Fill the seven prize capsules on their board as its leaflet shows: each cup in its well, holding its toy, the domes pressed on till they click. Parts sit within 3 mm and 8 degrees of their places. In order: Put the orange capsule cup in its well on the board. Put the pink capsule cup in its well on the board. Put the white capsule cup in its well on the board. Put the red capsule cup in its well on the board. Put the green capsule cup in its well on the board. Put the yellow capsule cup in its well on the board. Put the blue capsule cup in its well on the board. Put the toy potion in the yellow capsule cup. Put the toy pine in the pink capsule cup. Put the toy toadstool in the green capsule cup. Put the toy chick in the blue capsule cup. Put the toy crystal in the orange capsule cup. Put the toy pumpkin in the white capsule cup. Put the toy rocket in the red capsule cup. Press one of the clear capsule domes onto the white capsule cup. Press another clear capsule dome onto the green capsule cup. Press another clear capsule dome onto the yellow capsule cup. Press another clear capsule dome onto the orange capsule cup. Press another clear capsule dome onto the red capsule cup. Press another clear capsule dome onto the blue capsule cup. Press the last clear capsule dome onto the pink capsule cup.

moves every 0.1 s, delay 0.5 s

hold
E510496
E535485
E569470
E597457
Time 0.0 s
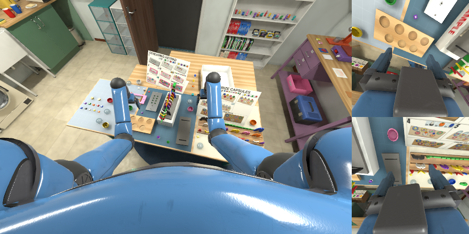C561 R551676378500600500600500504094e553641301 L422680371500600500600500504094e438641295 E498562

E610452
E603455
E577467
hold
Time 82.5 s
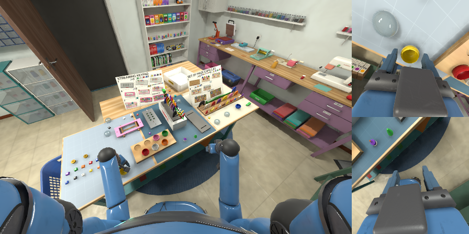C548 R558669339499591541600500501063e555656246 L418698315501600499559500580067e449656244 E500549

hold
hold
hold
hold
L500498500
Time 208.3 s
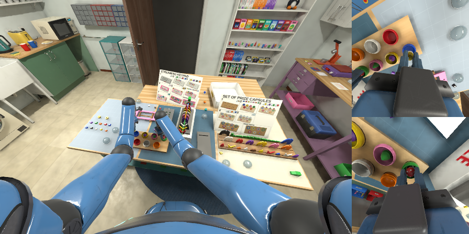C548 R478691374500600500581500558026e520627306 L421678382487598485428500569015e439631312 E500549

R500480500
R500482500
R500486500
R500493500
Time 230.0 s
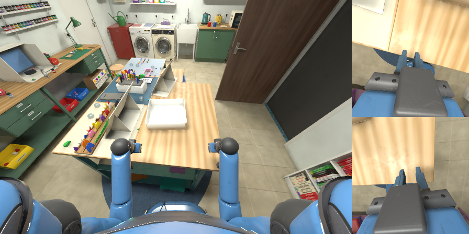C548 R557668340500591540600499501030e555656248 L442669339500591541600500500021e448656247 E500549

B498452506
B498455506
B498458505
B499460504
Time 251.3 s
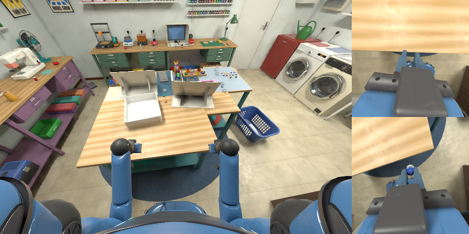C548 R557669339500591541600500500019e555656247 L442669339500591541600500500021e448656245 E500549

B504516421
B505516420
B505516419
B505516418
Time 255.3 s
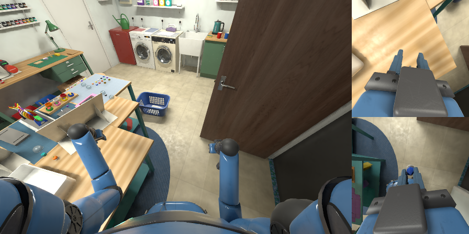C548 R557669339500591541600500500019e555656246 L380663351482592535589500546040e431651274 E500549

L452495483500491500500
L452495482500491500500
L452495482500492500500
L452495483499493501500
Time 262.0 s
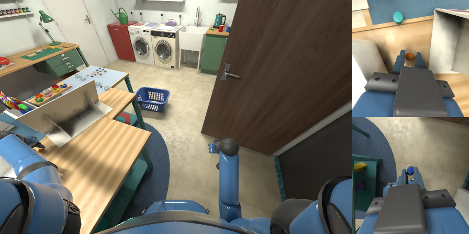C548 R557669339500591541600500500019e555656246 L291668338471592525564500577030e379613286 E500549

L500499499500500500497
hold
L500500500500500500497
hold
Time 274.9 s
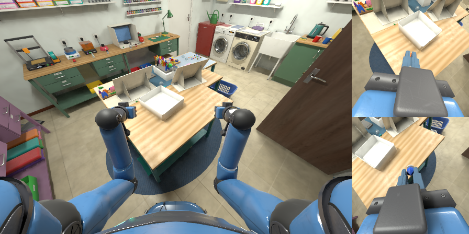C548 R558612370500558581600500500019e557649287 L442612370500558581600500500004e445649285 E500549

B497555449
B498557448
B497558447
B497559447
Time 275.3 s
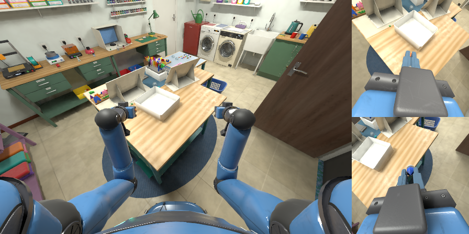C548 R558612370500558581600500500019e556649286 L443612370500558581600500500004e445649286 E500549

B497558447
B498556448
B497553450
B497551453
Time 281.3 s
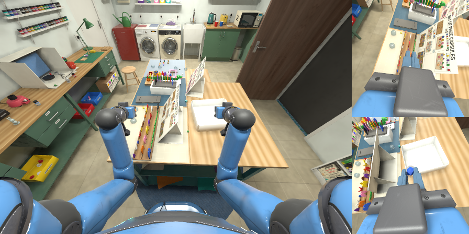C548 R558612370500558581600500500019e559649286 L443612370500558581600500500004e447649286 E500549

B501510499
B500505500
B500502499
B499503497
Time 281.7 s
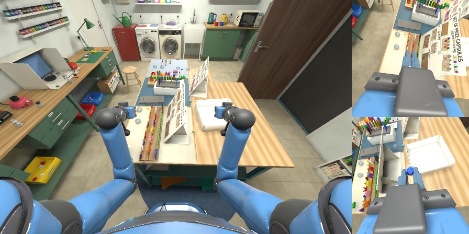C548 R558612370500558581600500500019e558649286 L443612370500558581600500500004e446649285 E500549

B498507495
B497512492
B496516489
B495520486
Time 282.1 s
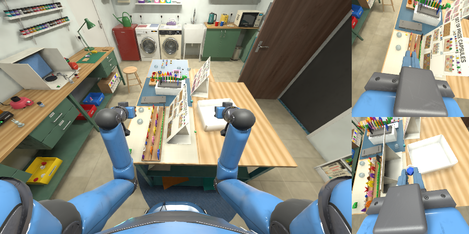C548 R558612370500558581600500500019e557649286 L443612370500558581600500500004e445649286 E500549

B495524484
B494527481
B493530478
B493534476
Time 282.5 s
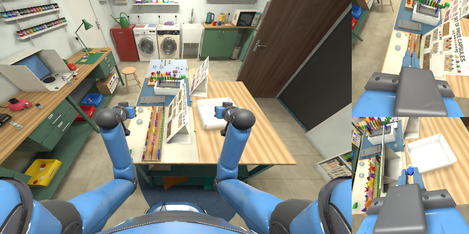C548 R558612370500558581600500500019e556649286 L442612370500558581600500500004e445649286 E500549

B492537474
B491540472
B490543470
B490546468
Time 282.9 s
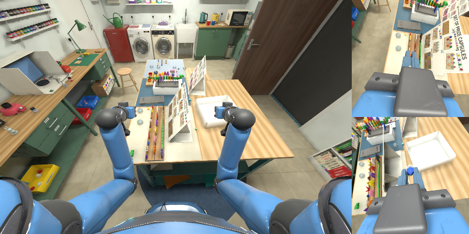C548 R558612370500558581600500500019e557649287 L443612370500558581600500500004e446649286 E500549

B490548466
B490550464
B489552463
B489554462
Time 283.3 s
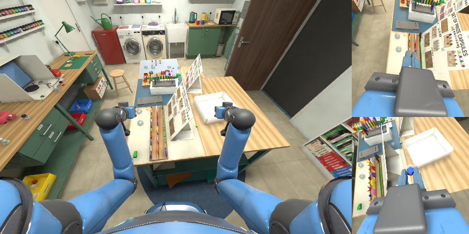C548 R558612370500558581600500500019e558649287 L443612370500558581600500500004e446649286 E500549

B489555462
B488556461
B488556460
B488557459
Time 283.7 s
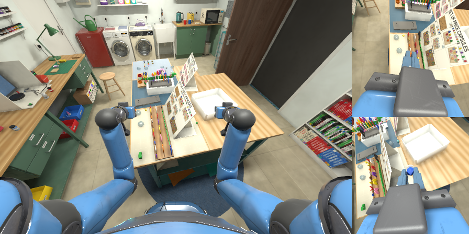C548 R558612370500558581600500500019e556649286 L443612370500558581600500500004e445649286 E500549

B488557460
B488557460
B489557460
B489556460
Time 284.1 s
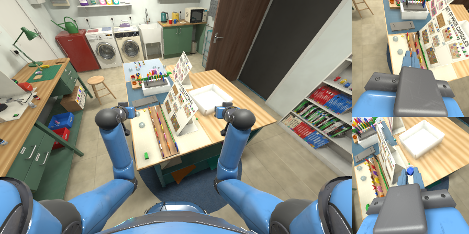C548 R558612370500558581600500500019e556649286 L443612370500558581600500500004e445649286 E500549

B488555461
B488554462
B489552463
B490550465
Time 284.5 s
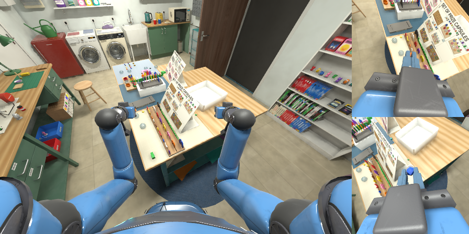C548 R558612370500558581600500500019e559649288 L443612370500558581600500500004e447649286 E500549

B490548466
B490546468
B490544469
B491541471
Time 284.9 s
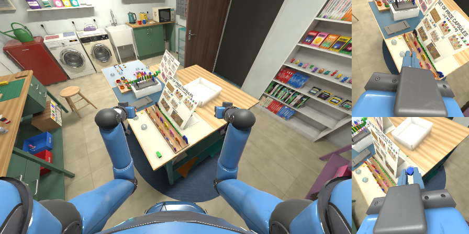C548 R558612370500558581600500500019e559649288 L443612370500558581600500500004e447649286 E500549

B492537473
B492534476
B493531478
B494528480
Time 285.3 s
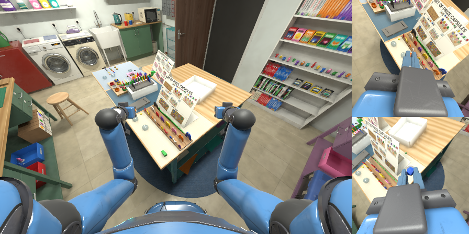C548 R558612370500558581600500500019e558649287 L443612370500558581600500500004e447649286 E500549

B495524483
B495520486
B496516489
B497513491
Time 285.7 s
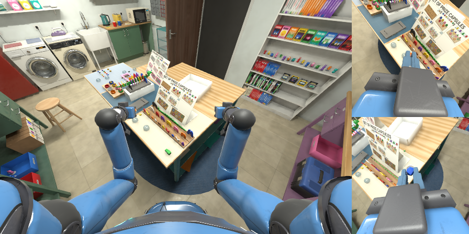C548 R558612370500558581600500500019e557649286 L443612370500558581600500500004e445649286 E500549

B498509494
B499504497
hold
hold
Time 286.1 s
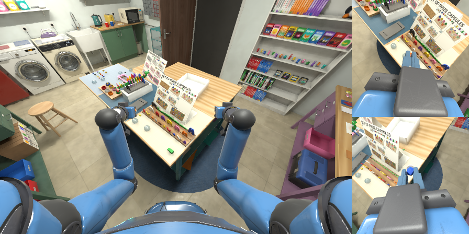C548 R558612370500558581600500500019e558649286 L443612370500558581600500500004e446649286 E500549

hold
hold
hold
hold
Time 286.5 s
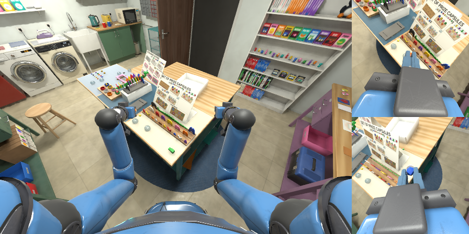C548 R558612370500558581600500500019e557649286 L443612370500558581600500500004e445649286 E500549

B501505496
B502513490
B503522484
B504530478
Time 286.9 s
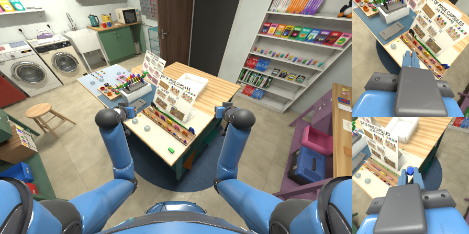C548 R558612370500558581600500500019e556649286 L443612370500558581600500500004e445649286 E500549

B506538471
B507546466
B509552461
B510556457
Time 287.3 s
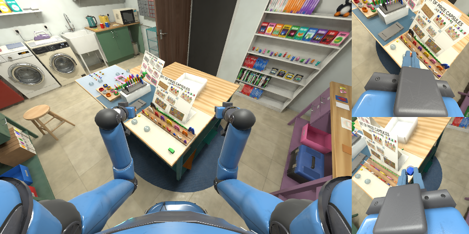C548 R557612370500558581600501500019e556649286 L442611370500558581600500500004e444649285 E500549

B511560454
B511563452
B511564451
B511564451
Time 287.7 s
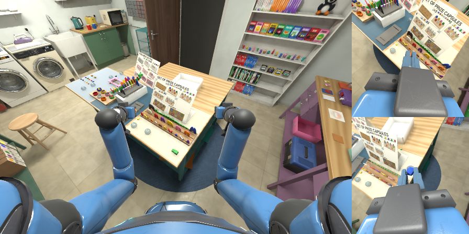C548 R558612370500558581600500500019e558649287 L443612370500558581600500500004e447649285 E500549

B511564451
B511562453
B510557456
B509552460
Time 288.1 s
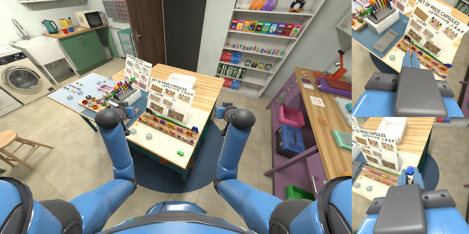C548 R558612370500558581600500500019e559649287 L443612370500558581600500500004e447649284 E500549

B508547465
B507541469
B505532475
B503524482
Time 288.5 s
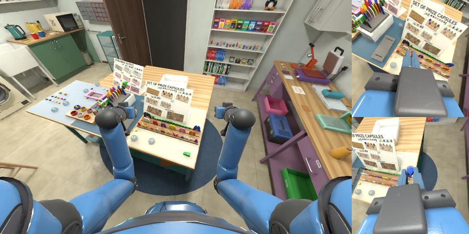C548 R558612370500558581600500500019e559649287 L443612370500558581600500500004e448649285 E500549

B502516488
hold
B501503500
B502508502
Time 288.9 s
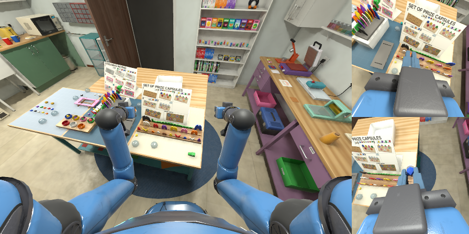C548 R558612370500558581600500500019e558649286 L443612370500558581600499500004e447649285 E500549

B503516502
B505522504
B507529505
B508535506
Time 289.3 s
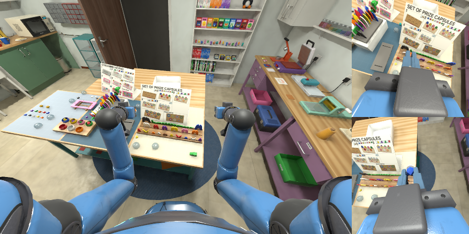C548 R558612370500558581600500500019e557649286 L443612370500558581600499500004e446649286 E500549

B509540507
B511545508
B512550508
B513554509
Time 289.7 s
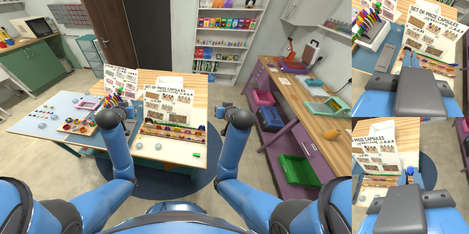C548 R558612370500558581600501500019e557649286 L442611370500558581600500500004e446649286 E500549

B514559510
B514562510
B515565511
B515567511
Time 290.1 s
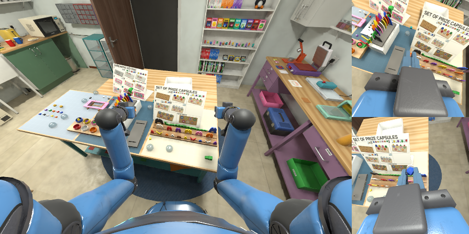C548 R558612370500558581600500500019e558649285 L442611370500558581600500500004e447649285 E500549

B516568511
B516569512
B516570512
B516570511
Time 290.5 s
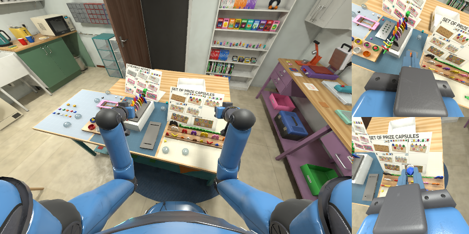C548 R558612370500558581600500500019e560649285 L443612370500558581600500500004e449649285 E500549

B516568511
B516567512
B515564511
B514561510
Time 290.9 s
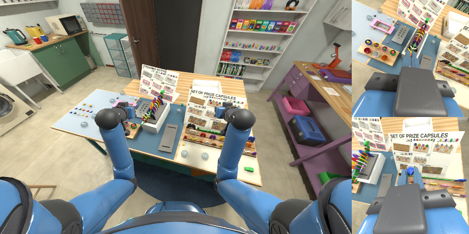C548 R558612370500558581600500500019e560649285 L442612370500558581600500500004e449649285 E500549

B513558510
B513555509
B512550508
B510545508
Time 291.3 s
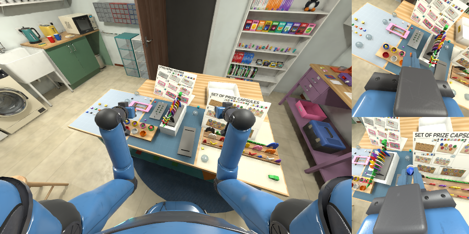C548 R558612370500558581600500500019e561649285 L443612370500558581600500500004e449649285 E500549

B509539507
B508533505
B507527504
B505521504
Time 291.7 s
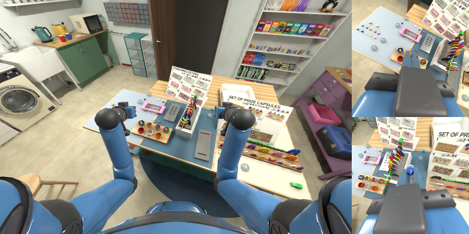C548 R558612370500558581600500500019e560649285 L443612370500558581600500500004e448649285 E500549

B503515503
B502508501
hold
hold
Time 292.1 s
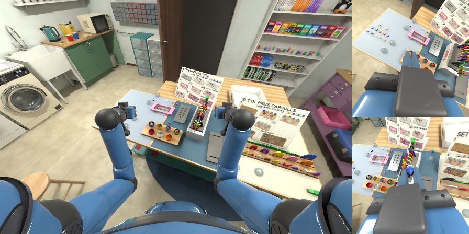C548 R558612370500558581600500500019e559649285 L443612370500558581600499500004e447649285 E500549

hold
hold
hold
hold
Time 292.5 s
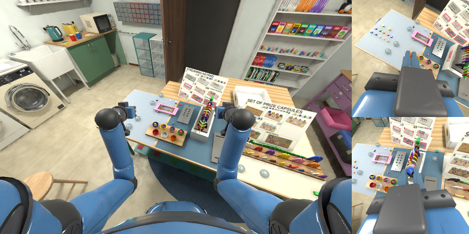C548 R558612370500558581600500500019e558649286 L443612370500558581600499500004e446649286 E500549

hold
hold
hold
L506509502498501500500
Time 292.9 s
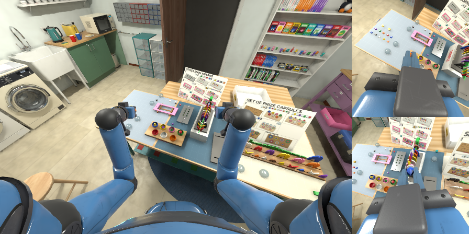C548 R558612370500558581600500500019e556649286 L443612370500558581600500500004e444649286 E500549

L511521504495503500500
L517531506493504500500
L522538507491504500500
L524542507490505500500
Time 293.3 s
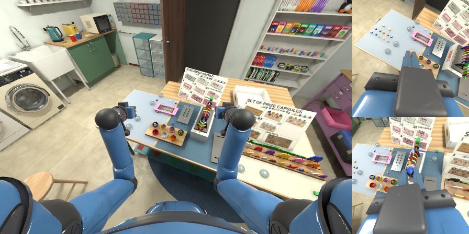C548 R558612370500558581600500500019e557649286 L443612370500558581600500500004e445649286 E500549

L525543508490505501500
L525544508489505501500
L524544508489505501500
L523543507490505501500
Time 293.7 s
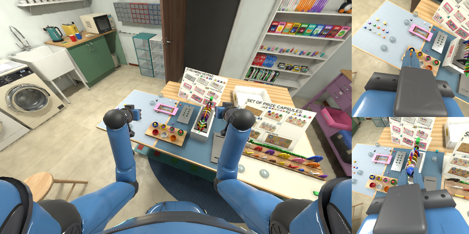C548 R558612370500558581600500500019e557649286 L448622372503565576600500496004e447650283 E500549

L523543507490504501500
L524543508490504502500
L524542508490504502500
L523540507490504502500
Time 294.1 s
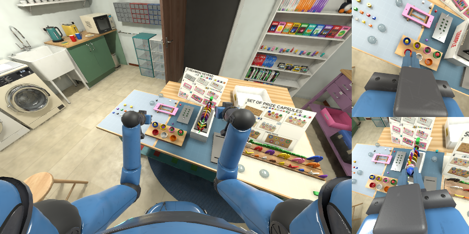C548 R558612370500558581600500500019e556649286 L459642376508577564599500489004e449651280 E500549

L520536506491504502500
L515529505494503501500
L511520503496502501500
L506510501
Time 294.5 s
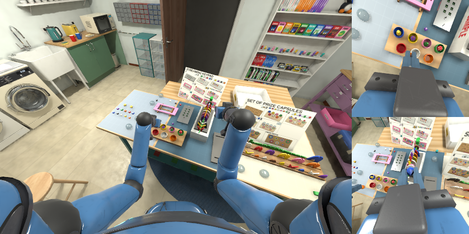C548 R558612370500558581600500500019e557649286 L470661379509586550598500482004e452651281 E500549

L502503500499500500500
hold
hold
hold
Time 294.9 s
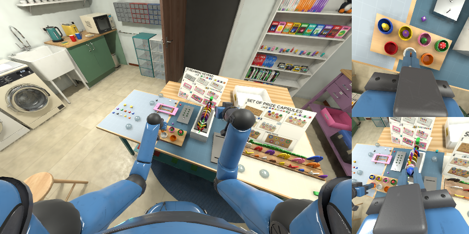C548 R558612370500558581600500500019e556649286 L478676382509591539597500477004e455649285 E500549

hold
L499499500
hold
L500499499
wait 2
L500507500
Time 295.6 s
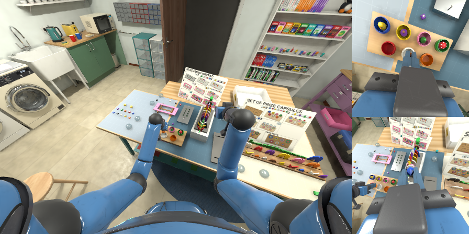C548 R558612370500558581600500500019e556649286 L479678382509592538597500477004e456648286 E500549

L499515501
L499518501
L500518500
L500517500
L500514500
